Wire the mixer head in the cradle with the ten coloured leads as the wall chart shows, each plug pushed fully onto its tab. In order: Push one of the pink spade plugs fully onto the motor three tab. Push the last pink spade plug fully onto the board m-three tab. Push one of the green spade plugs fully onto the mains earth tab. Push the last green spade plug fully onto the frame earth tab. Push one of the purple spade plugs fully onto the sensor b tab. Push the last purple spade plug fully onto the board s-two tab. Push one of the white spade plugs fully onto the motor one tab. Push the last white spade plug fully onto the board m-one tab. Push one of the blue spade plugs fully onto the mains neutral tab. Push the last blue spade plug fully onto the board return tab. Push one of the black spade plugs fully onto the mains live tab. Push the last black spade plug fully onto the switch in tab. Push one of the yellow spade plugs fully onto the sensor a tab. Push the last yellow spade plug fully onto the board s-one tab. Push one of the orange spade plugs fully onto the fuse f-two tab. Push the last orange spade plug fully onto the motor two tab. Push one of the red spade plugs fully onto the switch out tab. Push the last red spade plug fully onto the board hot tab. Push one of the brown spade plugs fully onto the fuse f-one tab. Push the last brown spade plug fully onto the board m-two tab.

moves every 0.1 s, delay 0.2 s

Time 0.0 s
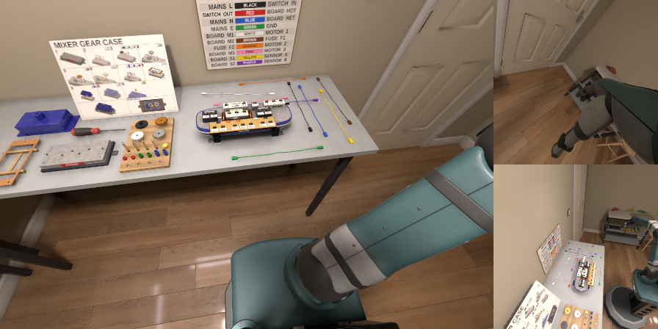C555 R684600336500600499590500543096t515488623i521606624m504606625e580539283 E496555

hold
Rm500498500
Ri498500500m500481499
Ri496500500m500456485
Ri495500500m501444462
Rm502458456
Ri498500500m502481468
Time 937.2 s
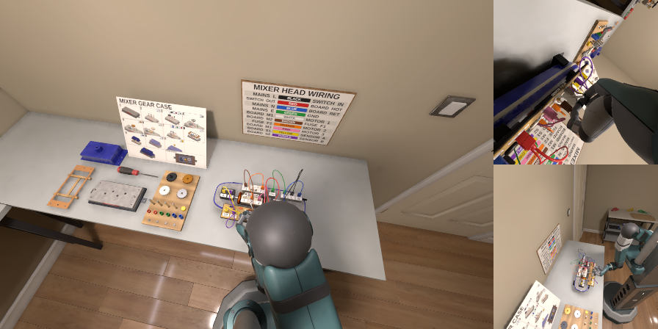C558 R510680313533514593406512531000t518541607i519551609m506545562e515578269 E582558

R500505501500500500500t505527477i507475477
hold
hold
hold
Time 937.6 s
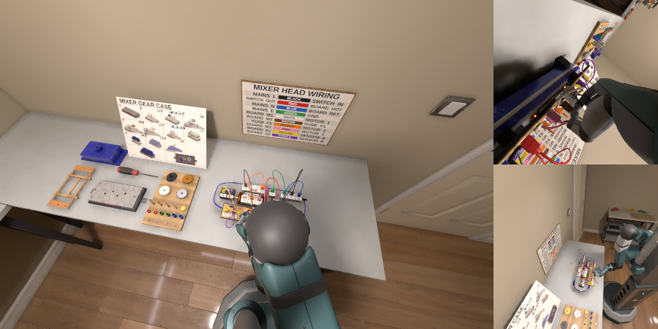C558 R510682313533514593406512531000t518541607i519551609m506545562e515579270 E582558

hold
hold
hold
hold
hold
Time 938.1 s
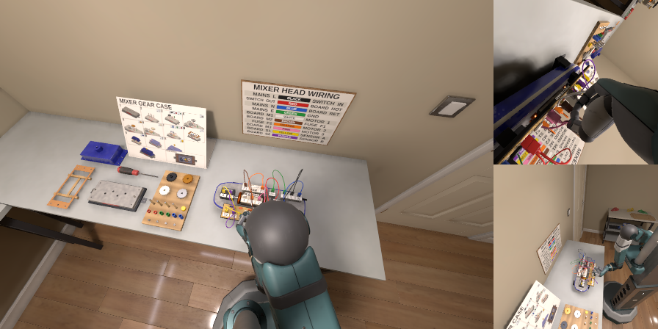C558 R510682313533514593406512531000t518541607i519551609m506545562e515579270 E582558

hold
hold
R500502501
R500503502
hold
R500504502
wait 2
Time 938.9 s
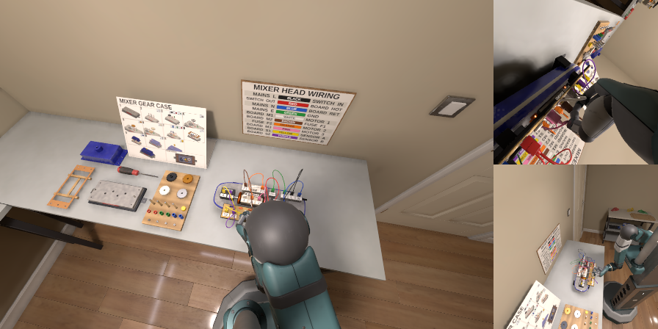C558 R510682313533514593406512531000t518541607i519551609m506545562e515579270 E582558

R500503500
R500503499
hold
hold
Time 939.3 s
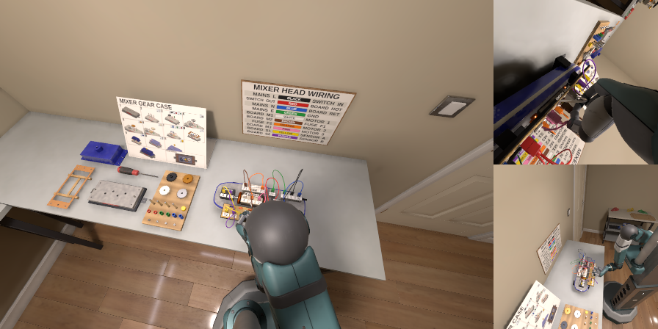C558 R509682313533514593406512531000t518541607i519551609m506545562e515579270 E582558

hold
R500503501
hold
hold
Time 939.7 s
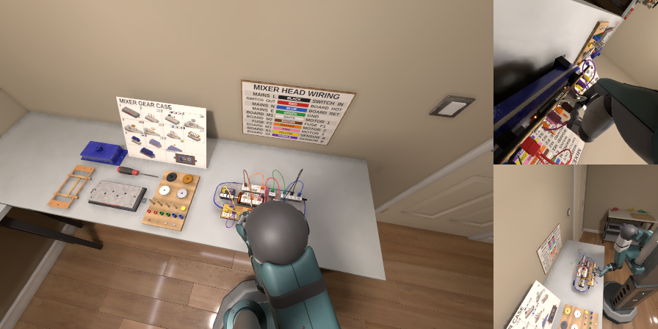C558 R509682313532514593406512531000t518541607i519551609m506545562e515579270 E582558

R501503501
hold
hold
R500505501
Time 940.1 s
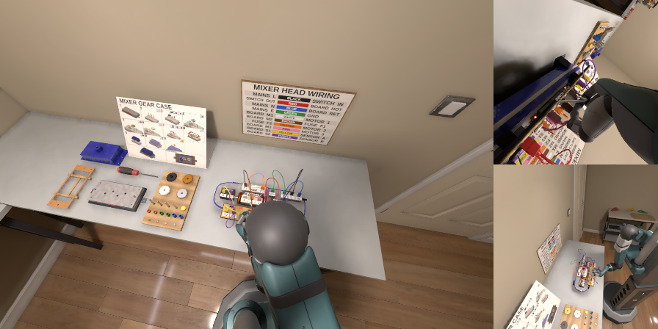C558 R510682313533514593406512531000t518541607i519551609m506545562e515579270 E582558

R500507501
R501509501
R501510501
R501511501
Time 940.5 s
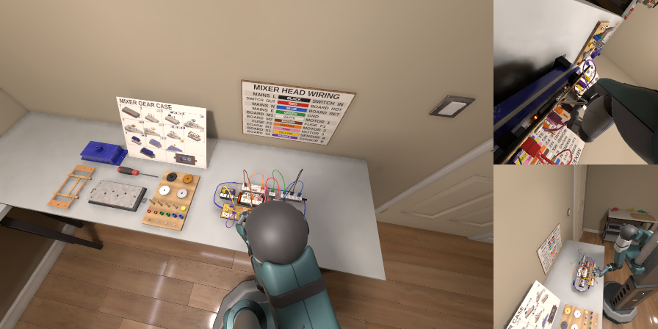C558 R509682313533514593406512531000t518542607i519551609m506545562e515580271 E582558

R501512501
hold
R501511500
hold
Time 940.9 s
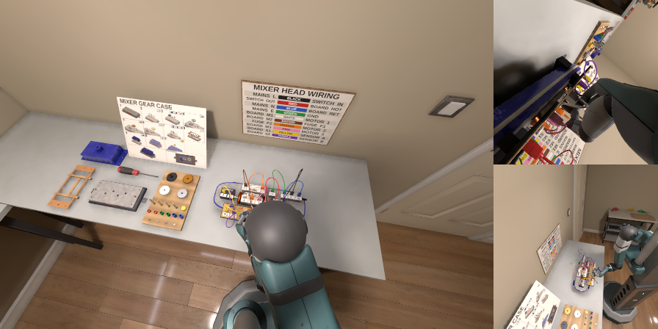C558 R509683314533514594406511531000t518542607i519551609m506545562e514581272 E582558

R501510501
hold
R501510501
R501513501
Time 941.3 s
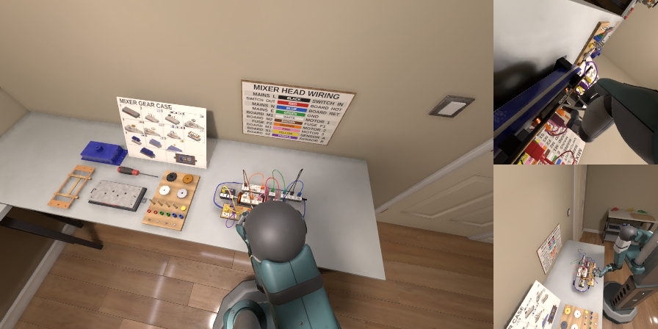C558 R509684313533514593406511531000t518542607i519551609m506545562e514582272 E582558

R501514501
Ri507476476
R502511502
R502505501
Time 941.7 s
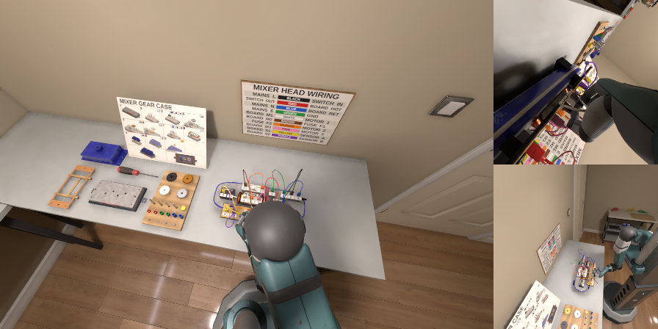C558 R509684314532514594405510531000t518542607i519551609m506545562e514583272 E582558

R502501501
R502498501
R502496500
hold
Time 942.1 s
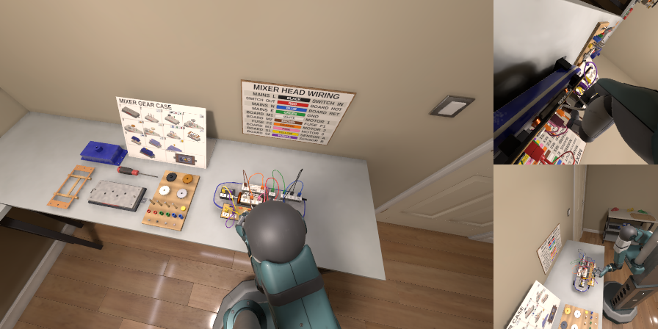C558 R509683313532515593406511531000t518542607i519551609m506545562e514581271 E582558

R501499500t504525480i506477479
R501500500t505527477i507475476
R500501501
hold
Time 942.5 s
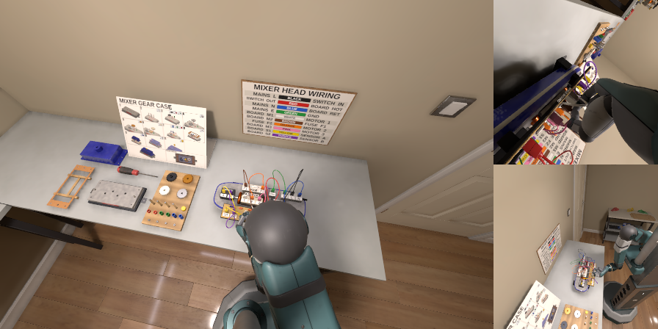C558 R510683312532515593406512531000t518542607i519551609m506545562e515580270 E582558

hold
Rt505526478i507476477
Rt503519485i504483484m500500502
Rt501503495i501499494m500498506
Rt500490500i499511499m500497508
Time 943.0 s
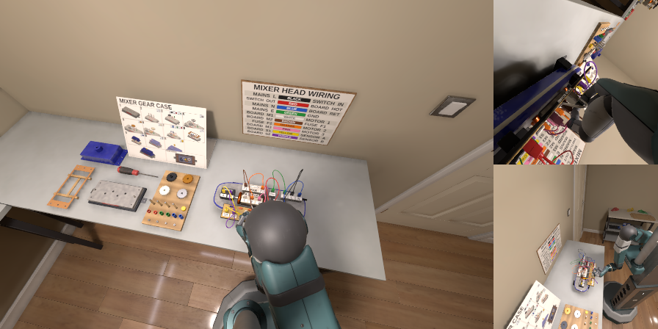C558 R510683312532514593406512531000t518542607i519551609m506545563e515581271 E582558

Rt499488501i498513500m500499508
R500500500t499487502i498513501m500500506
Rt500490501i498513502m500501504
Rt500492501i498512502
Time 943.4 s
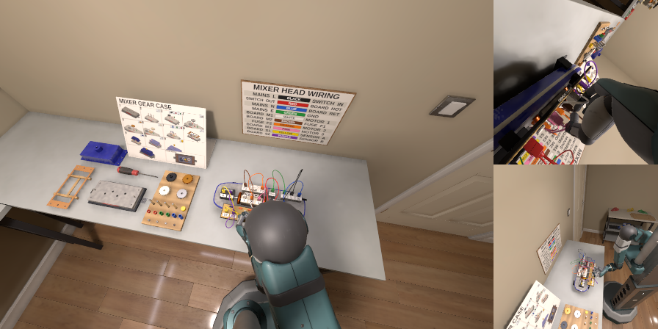C558 R510683312533514593406512531001t518534606i519557606m506543571e514581271 E582558

R499500500499500500500i498511503
R497497497496499499500i498511503
R496491494493499498500t501499500i498510503
R497479494493499498500i498508503
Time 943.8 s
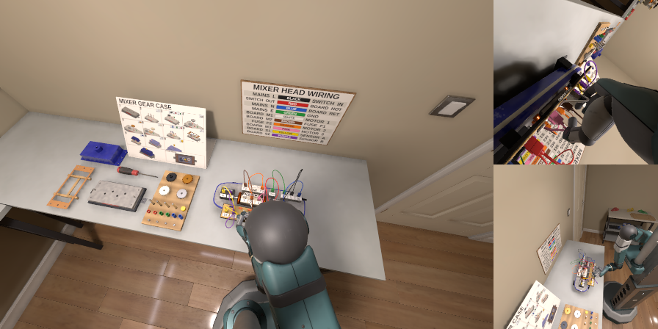C558 R510683312533516593406513531011t517527606i518562606m506544574e514580270 E582558

R498468496493500499500t500496500i499508500
R497459504492502506500t498487503i499510502
R497453512490506513500
R504455515488510519500
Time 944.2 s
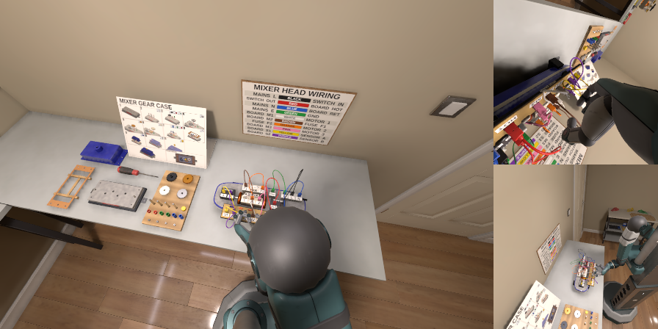C558 R508673310532525591406517528020t517524606i516574609m506544574e516565262 E582558

R513461513486514522500
R522469508486517522500
R529476504486519521500
R533482501487520520500
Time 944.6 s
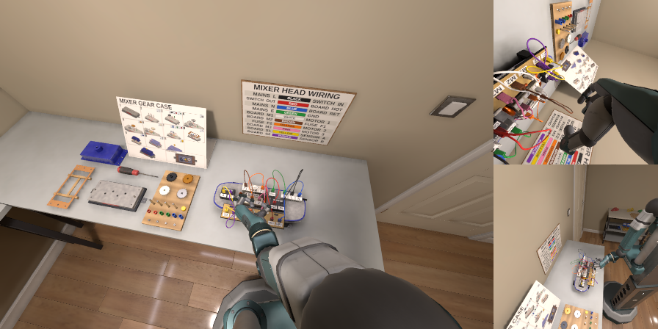C558 R513655316536554576411495546034t516513609i516581611m506544574e528540238 E582558

R533484500489519519500
R530486502491518517500
R526488505492516515500
R523490506493514513500
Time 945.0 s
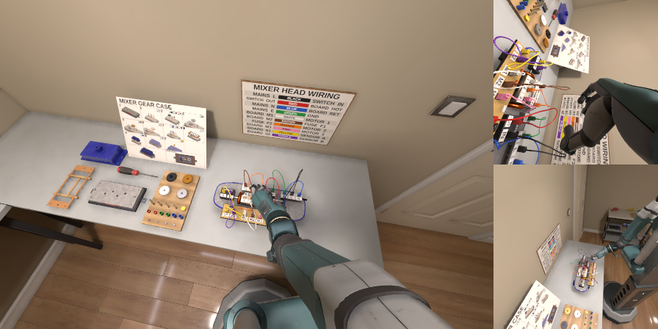C558 R524649315537573557429483568034t516513609i516581611m506544574e534535228 E582558

R520491506495513511500
R517492505496511509500
R514493505496509507500
R511496504497507505500
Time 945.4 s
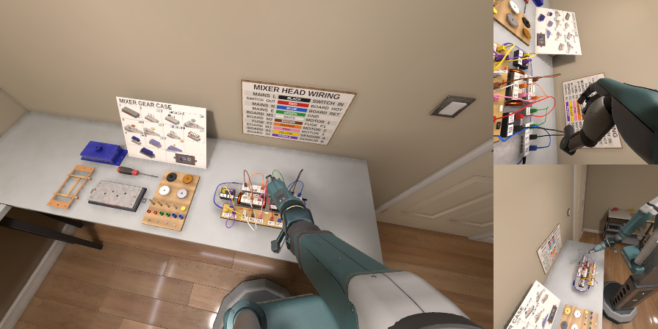C558 R533645317532585543448478583034t516513609i516581611m506544574e537533222 E582558

R508497502498505504500
hold
R502499500
hold
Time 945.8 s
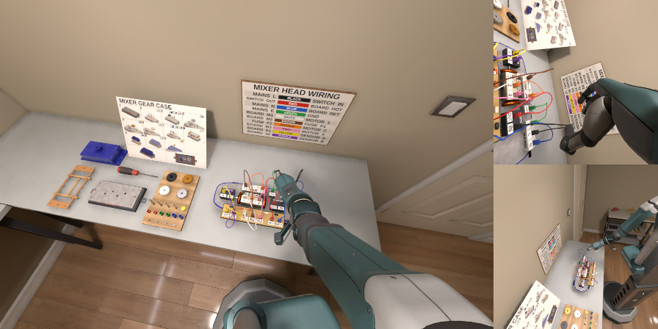C558 R537644318529589536457478588034t516513609i516581611m506544574e538532221 E582558

hold
hold
hold
hold
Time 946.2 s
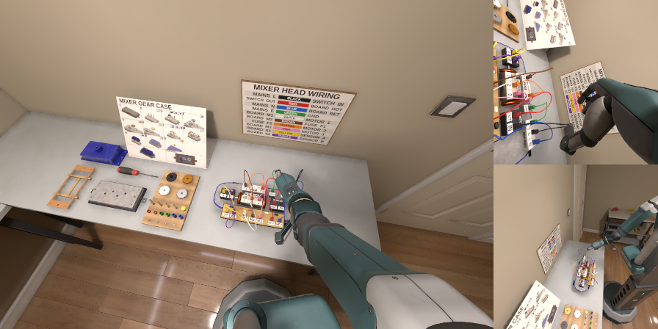C558 R537643318529589536457478588034t516513609i516581611m506544574e539532221 E582558

hold
hold
hold
hold
